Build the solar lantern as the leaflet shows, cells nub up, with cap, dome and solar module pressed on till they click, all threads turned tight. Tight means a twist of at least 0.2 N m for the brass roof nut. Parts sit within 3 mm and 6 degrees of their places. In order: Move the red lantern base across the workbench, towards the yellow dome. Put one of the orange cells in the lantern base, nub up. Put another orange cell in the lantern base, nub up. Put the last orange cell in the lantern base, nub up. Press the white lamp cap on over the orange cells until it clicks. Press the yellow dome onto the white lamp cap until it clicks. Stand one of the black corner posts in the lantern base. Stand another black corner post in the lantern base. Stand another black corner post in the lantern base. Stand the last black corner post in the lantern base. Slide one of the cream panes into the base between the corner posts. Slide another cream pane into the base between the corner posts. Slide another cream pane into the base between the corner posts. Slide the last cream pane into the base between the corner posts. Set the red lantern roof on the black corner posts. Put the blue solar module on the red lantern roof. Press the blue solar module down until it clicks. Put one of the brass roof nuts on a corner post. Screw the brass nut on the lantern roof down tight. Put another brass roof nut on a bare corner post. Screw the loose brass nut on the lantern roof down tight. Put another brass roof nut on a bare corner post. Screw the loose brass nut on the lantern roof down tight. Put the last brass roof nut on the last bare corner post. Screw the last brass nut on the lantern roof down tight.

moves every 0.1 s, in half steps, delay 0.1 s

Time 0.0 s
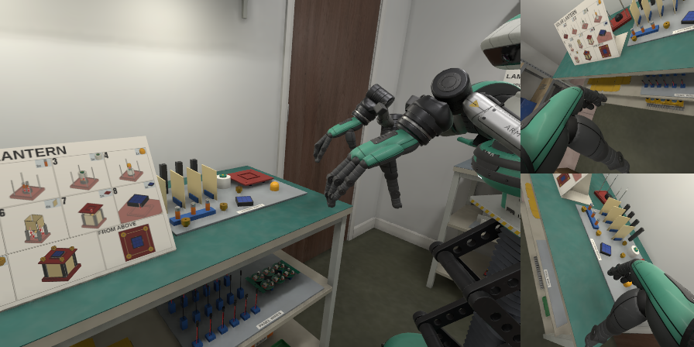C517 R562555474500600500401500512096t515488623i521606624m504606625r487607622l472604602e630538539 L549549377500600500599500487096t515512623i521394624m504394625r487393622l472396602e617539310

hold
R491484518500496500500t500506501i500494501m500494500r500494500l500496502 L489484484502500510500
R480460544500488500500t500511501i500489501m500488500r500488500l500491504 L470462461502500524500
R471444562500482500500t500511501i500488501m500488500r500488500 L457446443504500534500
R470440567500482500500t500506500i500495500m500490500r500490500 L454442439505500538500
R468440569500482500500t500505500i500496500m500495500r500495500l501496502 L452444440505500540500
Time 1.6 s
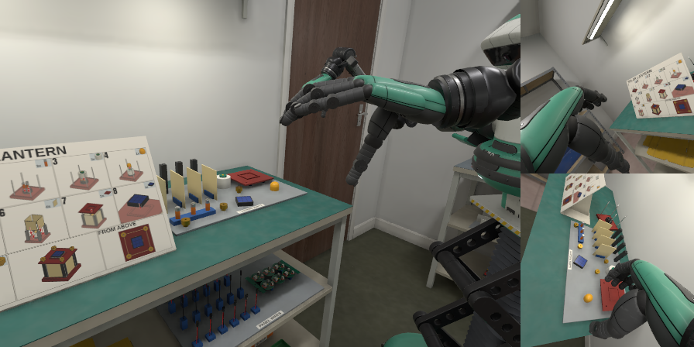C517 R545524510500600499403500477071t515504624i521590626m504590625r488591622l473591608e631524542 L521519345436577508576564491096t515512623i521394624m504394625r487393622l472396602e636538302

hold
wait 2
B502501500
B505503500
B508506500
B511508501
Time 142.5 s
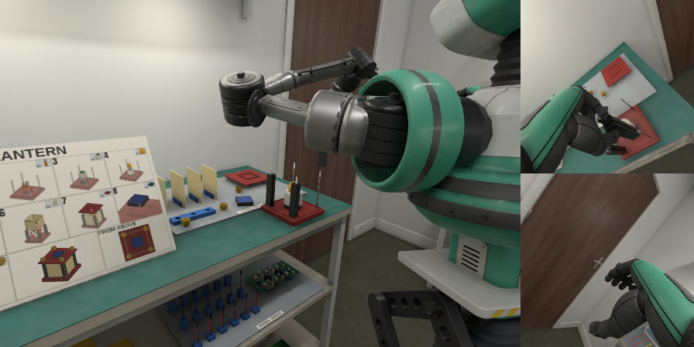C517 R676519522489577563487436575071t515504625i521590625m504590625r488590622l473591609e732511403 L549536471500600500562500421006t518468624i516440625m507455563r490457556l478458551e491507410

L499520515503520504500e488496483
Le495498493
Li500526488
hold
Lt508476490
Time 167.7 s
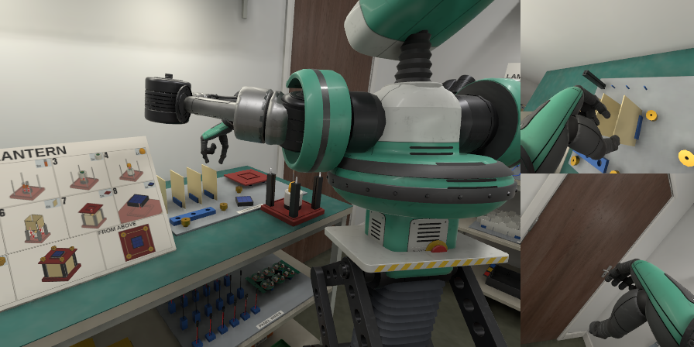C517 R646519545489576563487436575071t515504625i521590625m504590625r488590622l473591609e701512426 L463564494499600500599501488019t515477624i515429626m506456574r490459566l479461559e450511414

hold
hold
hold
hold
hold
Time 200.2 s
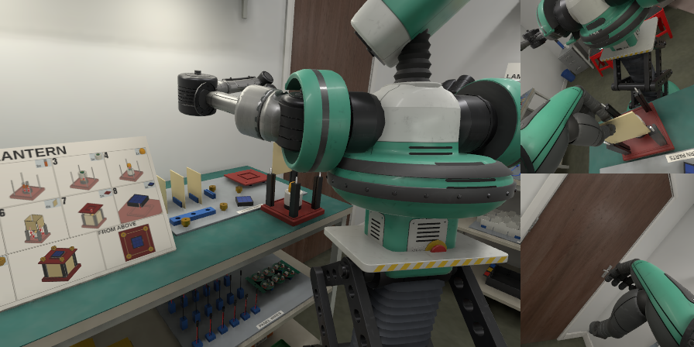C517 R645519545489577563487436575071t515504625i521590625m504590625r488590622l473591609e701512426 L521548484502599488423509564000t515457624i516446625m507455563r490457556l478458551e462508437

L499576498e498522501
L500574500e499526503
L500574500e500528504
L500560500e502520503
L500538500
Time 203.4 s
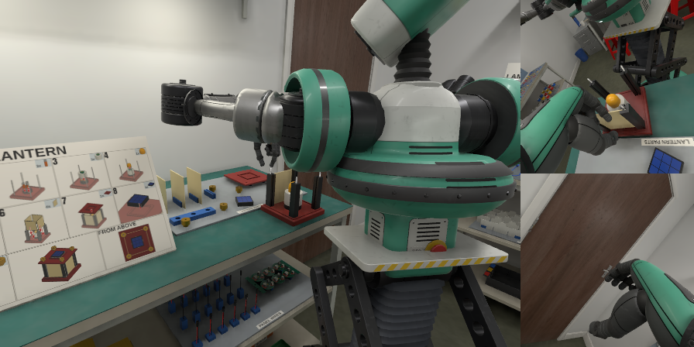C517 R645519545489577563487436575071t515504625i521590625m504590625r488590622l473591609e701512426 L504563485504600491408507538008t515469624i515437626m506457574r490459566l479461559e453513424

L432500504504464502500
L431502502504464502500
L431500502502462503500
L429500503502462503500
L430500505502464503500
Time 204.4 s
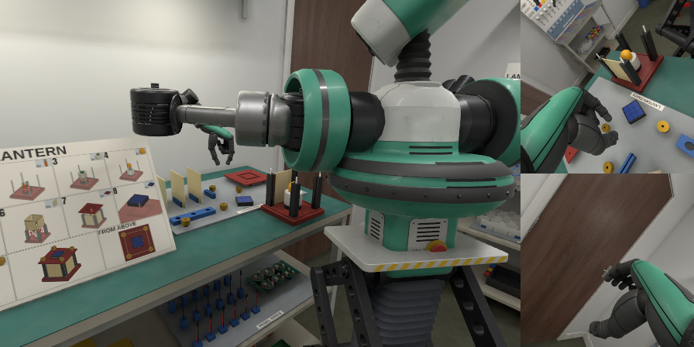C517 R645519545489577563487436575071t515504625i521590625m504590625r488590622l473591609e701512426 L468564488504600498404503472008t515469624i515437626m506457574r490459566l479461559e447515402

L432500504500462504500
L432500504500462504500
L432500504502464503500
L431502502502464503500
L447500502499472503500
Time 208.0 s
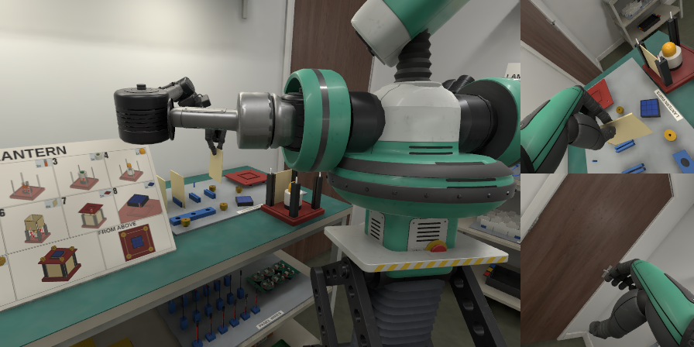C517 R645519545489577563487436575071t515504625i521590625m504590625r488590622l473591609e701512426 L469554486502600500426502433000t514460624i517449625m506456565r490459558l479460552e447516389

L592444493500494496500
L590444494500496496500m500499498r499499499l500499499
L592446493500496496500
L593450495500494496500
L593462495501494495500
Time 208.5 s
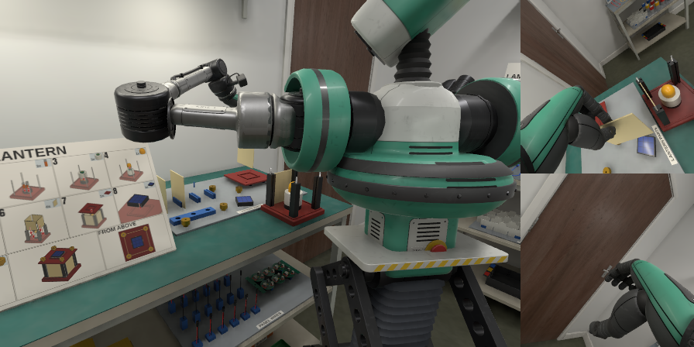C517 R645519545489577563487436575071t515504625i521590625m504590625r488590622l473591609e701512426 L493540484505600501429504430000t514460624i517449625m506455563r490458556l478458551e446514391

L595476494501494495500
L600490491500494496500e501490532
Re499496498 L605498492501494497500e503484540
L608502493502494496500e503482547
L608502493501494495500t505476489r500499500
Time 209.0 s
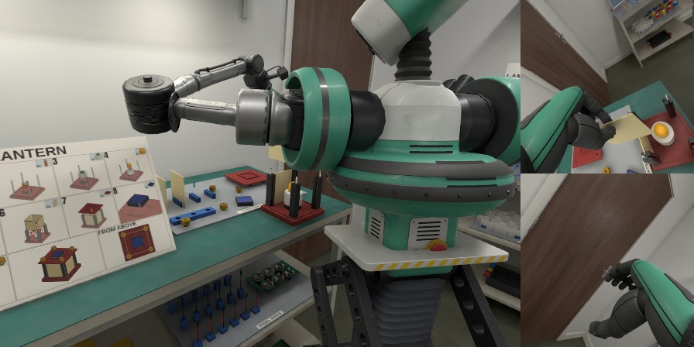C517 R645519545489577563487436575071t515504625i521590625m504590625r488590622l473591609e701511426 L522536482508600502434507425000t514460624i517449625m506455562r490458556l478458551e447510402

L604504493500494496500
L590506494501494497500
L555506494501496497500
hold
hold
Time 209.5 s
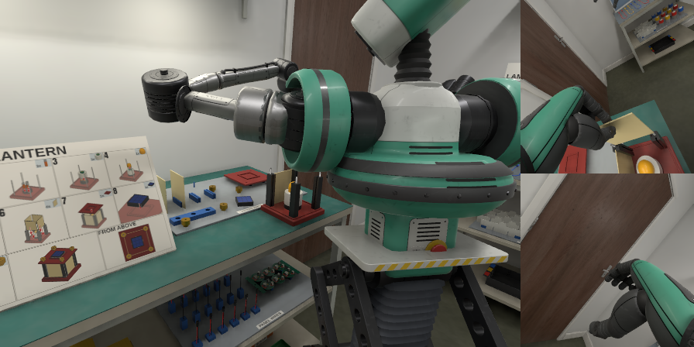C517 R645519545489577563487436575071t515504625i521590625m504590625r488590622l473591609e701512426 L541537481511599503437509423000t514460624i517449625m506455562r490457556l478458551e450508414

hold
hold
hold
L501510506507502503500
L502522511509502506500
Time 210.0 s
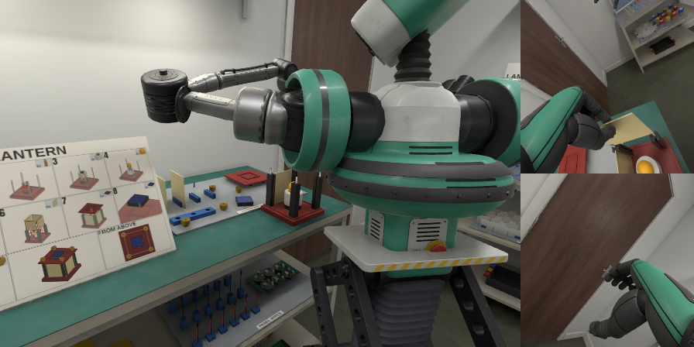C517 R645519545489577563487436575071t515504625i521590625m504590625r488590622l473591609e701512426 L541537481511599503437509423000t514460624i517449625m506455562r490457556l478458551e450508414

L500532507506502506500
L499534503
L498522501
hold
hold
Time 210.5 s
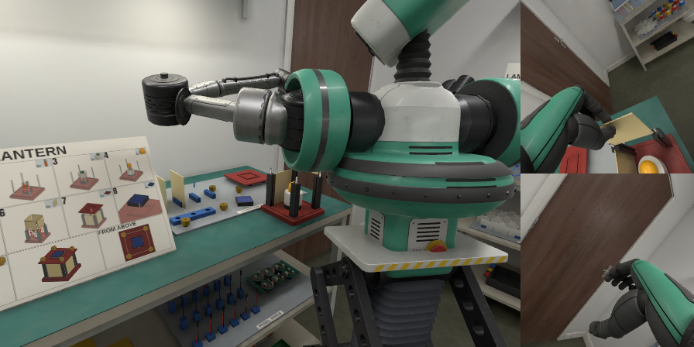C517 R645519545489577563487436575071t515504625i521590625m504590625r488590622l473591609e701512426 L540544482508599507436511424000t514460624i517449625m506455562r490457556l478458551e450510414

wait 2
L501500497
L501502497t506476489
L500506500
L500508500
L500508500
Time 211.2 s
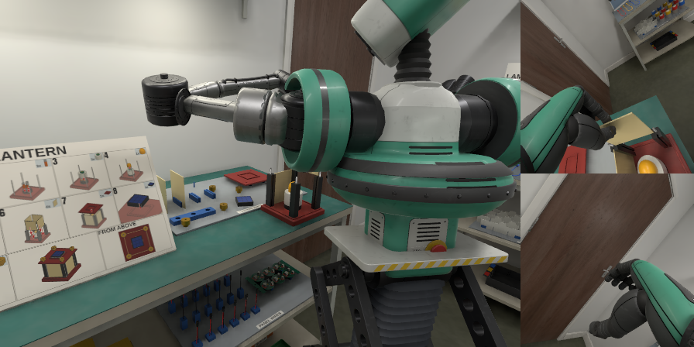C517 R645519545489577563487436575071t515504625i521590625m504590625r488590622l473591609e701512426 L541545482508599507436510424000t515460624i517449625m506455562r490457556l478458551e450510414

L500508500
L500498500
hold
hold
hold
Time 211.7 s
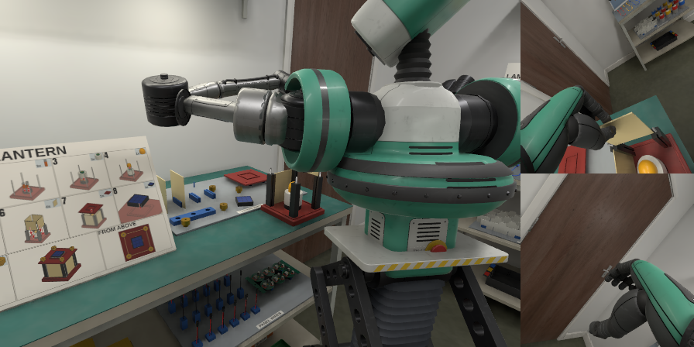C517 R645519545489577563487436575071t515504625i521590625m504590625r488590622l473591609e701512426 L541545482508599507436510424000t515460623i517449625m506455562r490457556l478458551e450510414

L499500498
hold
L500498500
L500492500
L500490500
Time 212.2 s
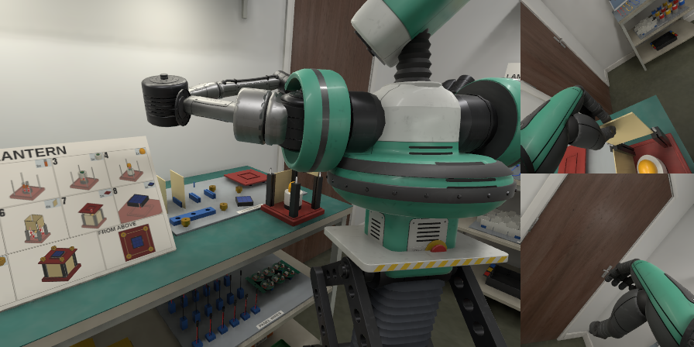C517 R645519545489577563487436575071t515504625i521590625m504590625r488590622l473591609e701512426 L541544482508599507436511424000t515460623i517449625m506455562r490457556l478458551e450510414

hold
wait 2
L500498500502500499500
L500500500
L498502501
L498504501500502500500
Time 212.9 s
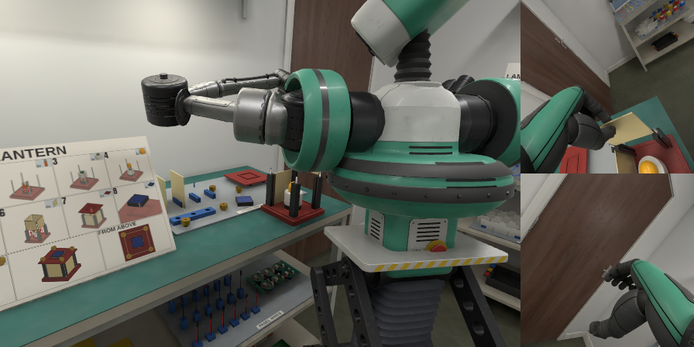C517 R645519545489577563487436575071t515504625i521590625m504590625r488590622l473591609e701512426 L541544482509599508436511424000t515460623i517449625m506455562r490457556l478458551e450510414

L500506500
L500508500
L500510500
L500510500
L500508500
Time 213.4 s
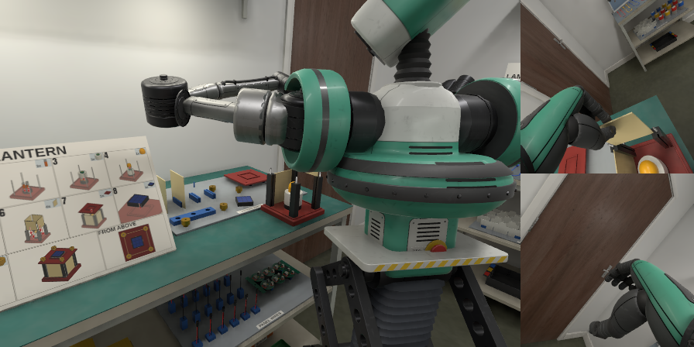C517 R645519545489577563487436575071t515504625i521590625m504590625r488590622l473591609e701512426 L540546483509599508435511425000t515460623i517449625m506455562r490457556l478458551e450511414

hold
hold
hold
L499530498
L499562498
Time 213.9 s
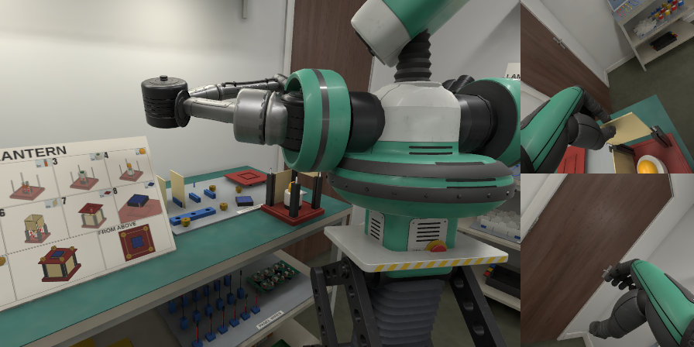C517 R645519545489577563487436575071t515504625i521590625m504590625r488590622l473591609e701512426 L540549483508599508435511425000t515460623i517449625m506455562r490457556l478458551e449512413

L500576500
L500574500
L500574500
L500570500
L499552498
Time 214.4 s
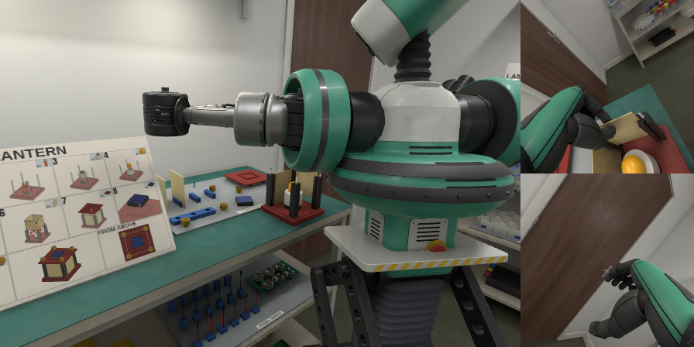C517 R645519545489577563487436575071t515504625i521590625m504590625r488590622l473591609e701512426 L541567483509599507435511425000t515460623i517449625m506455562r490457556l478458551e449517413

L499530498501498502500e502502503
hold
L500502500
hold
Lt507477489
Lt505482493i504518492
Lt502494498i501506498
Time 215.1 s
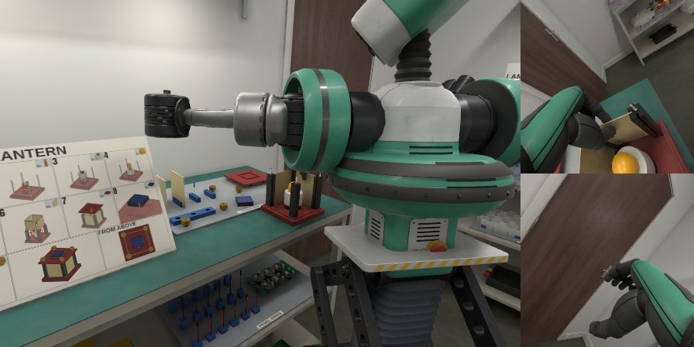C517 R645519545489577563487436575071t515504625i521590625m504590625r488590622l473591609e701512426 L541572483508599508436512424000t515460624i517449625m506455562r490457556l478458551e449519414

Lt500501500i500499500
Lt500501500i500499500
Lt500502500i500499500
Lt500502500i500498500
Lt500506500i499493499m500500502r500501501l500501501
Lt500508500i498489499r500502504
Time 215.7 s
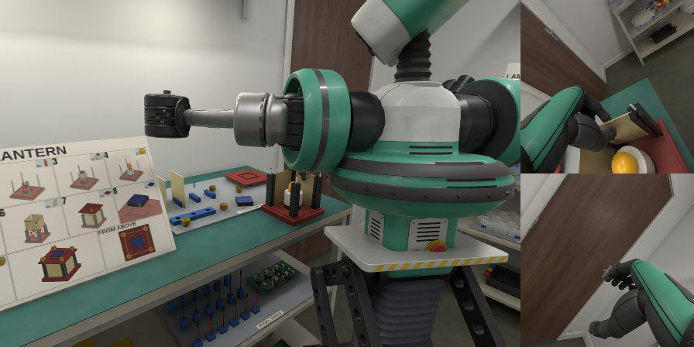C517 R645519545489577563487436575071t515504625i521590625m504590625r488590622l473591609e701512426 L540573483508599508436511424000t515463624i516446626m506455562r490457556l478458551e449519414

Lt500506501i499492500m500500505l500501504
Lt500502501m500501508r500501507l501501503
Ll501501506
Li500501500m500499504r500500504
Lm500500502r500500502l500501504
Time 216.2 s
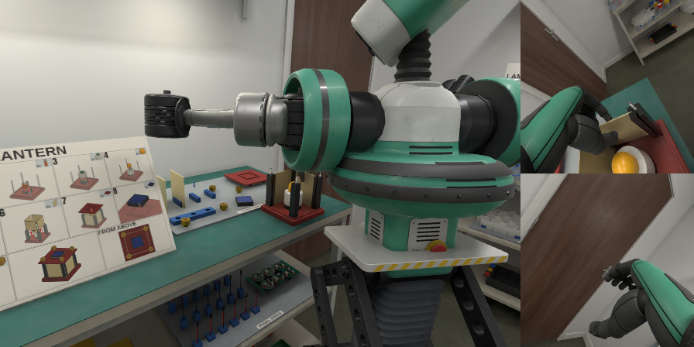C517 R645519545489577563487436575071t515504625i521590625m504590625r488590622l473591609e701512426 L540573483508599508436511424008t515469625i515437625m506456571r490460564l479460556e449519414

Lm500500502r500500502l500500502
hold
L498494501m500500502
L487464506500502500500
L471436511500504500500
L442442509500506500500
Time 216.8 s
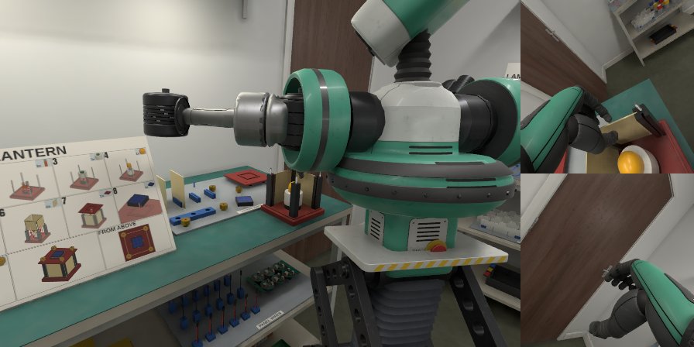C517 R645519545489577563487436575071t515504625i521590625m504590625r488590622l473591609e701512426 L539568483508599508435511425007t515469625i516438625m506456574r490459566l478461559e449518413

L419470505498510501500
L406492508497512502500
L402506513497512502500
L401518514498510501500
L402524513499510503500
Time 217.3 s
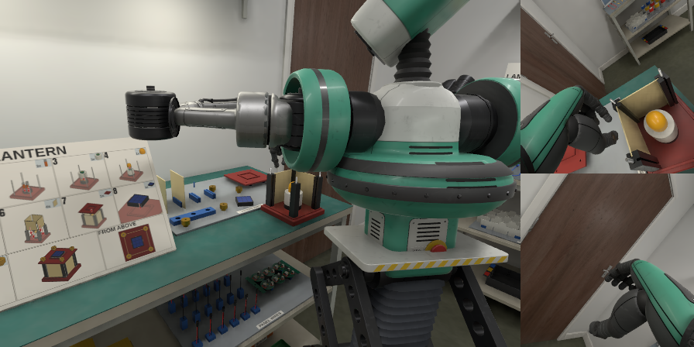C517 R645519545489577563487436575071t515504625i521590625m504590625r488590622l473591609e701512426 L516563486508600505428509431007t515469625i516438625m506456574r490459566l478461559e447516399

L405528513498512504500
L405530513498512504500
L405532513499512503500
L411530512499510503500
L444518508499506503500
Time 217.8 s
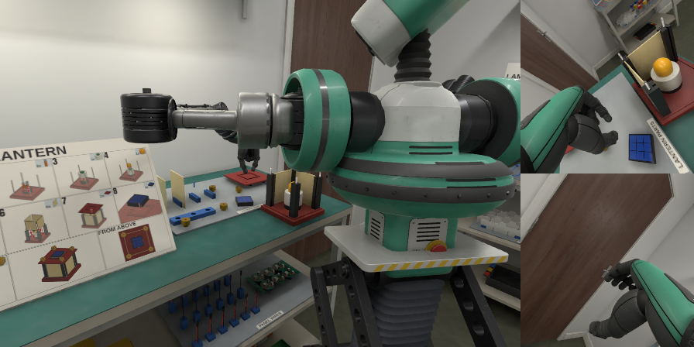C517 R645519545489577563487436575071t515504625i521590625m504590625r488590622l473591609e701512426 L489572490506600503421507439007t515469625i516438625m506456574r490459566l478461559e446518394

hold
hold
L502498499
B500499501
B504492510
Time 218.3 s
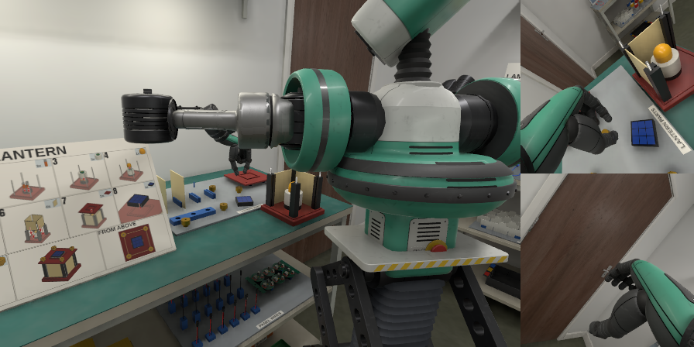C517 R645519545489577563487436575071t515504625i521590625m504590625r488590622l473591609e701512426 L487573491505600503420506440007t515469625i516438625m506456574r490459566l478461559e446518395

B510479526
B517465543
B522455555
B524451560
B523454558
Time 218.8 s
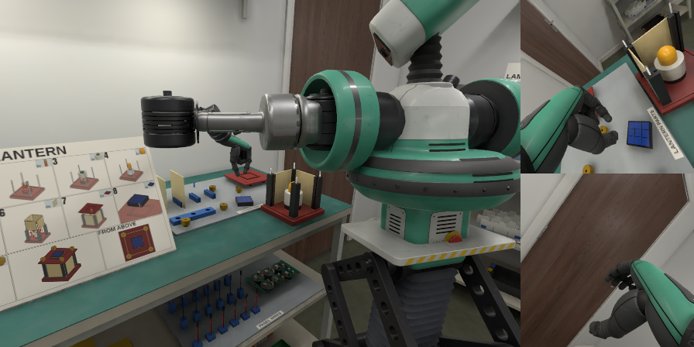C517 R637519567479577561475436573071t515504625i521590625m504590625r488590622l473591609e710512458 L489572488505600504431506428007t515469625i516438625m506456574r490459566l478461559e464518387

B519462548
B513474532
B505489514
hold
hold
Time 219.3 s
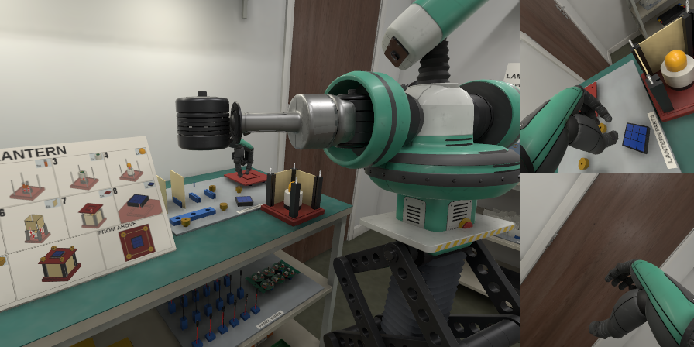C517 R629520580473577558468436570071t515504625i521590625m504590625r488590622l473591609e712512478 L489573487504600504438506421007t515469625i516438625m506456574r490459566l478461559e474518383

hold
hold
hold
hold
hold
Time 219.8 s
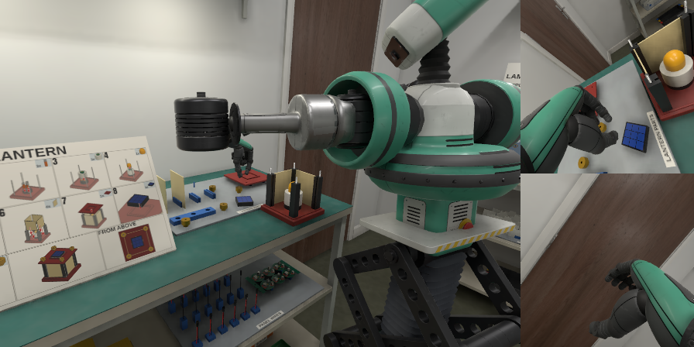C517 R629519579473577558468436570071t515504625i521590625m504590625r488590622l473591609e712512478 L489573486504600504438506421007t515469625i516438625m506456574r490459566l478461559e474518383

hold
hold
L494498500
L459492496498504501500
L421486488499510502500
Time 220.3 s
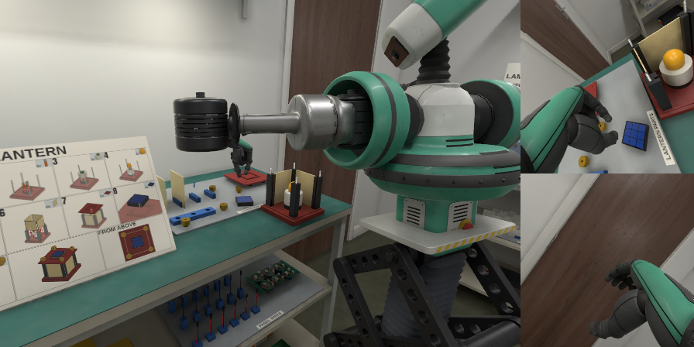C517 R629519579473577559468436570071t515504625i521590625m504590625r488590622l473591609e712512478 L488572486504600504438506422007t515469625i516438625m506456574r490459566l478461559e474518383

L400484486499512502500
L397484485499512502500
L398484487497512503500
L400484486497510503500
L400484486497510503500
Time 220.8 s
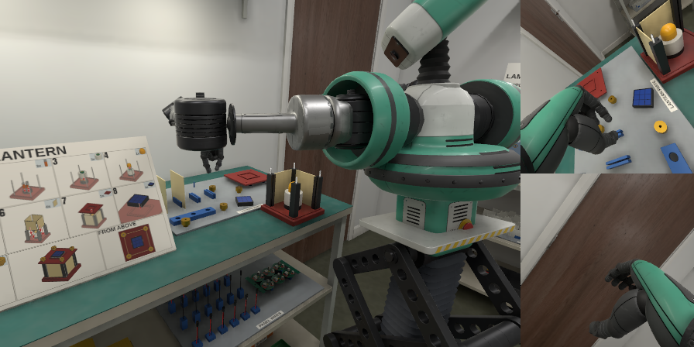C517 R629519579473577559468436570071t515504625i521590625m504590625r488590622l473591609e712512478 L459568482503600502430503429007t515469625i516438625m506456574r490459566l478461559e473518391

L399484484497512505500
L398484487497512505500e497492574
L404486487497510505500
L439488493499506504500
hold
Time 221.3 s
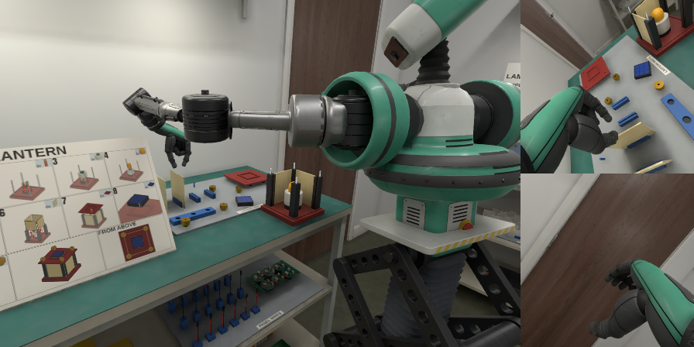C517 R628519579474577559468436570071t515504625i521590625m504590625r488590622l473591609e712512478 L435564479501600501423501436007t515469625i516438625m506456574r490459566l478461559e473517407

hold
hold
L501518498
L501538496498502501500
L501552496
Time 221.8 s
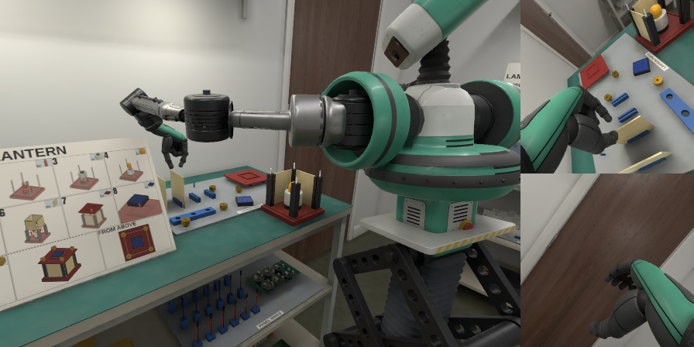C517 R629519579473577559468436570071t515504625i521590625m504590625r488590622l473591609e712512478 L435568478500600500423500436007t515469625i516438625m506456574r490459566l478461559e473519407

L501552498
L500534500
hold
hold
Lt500496500i500503500
Lt500494500i500505500
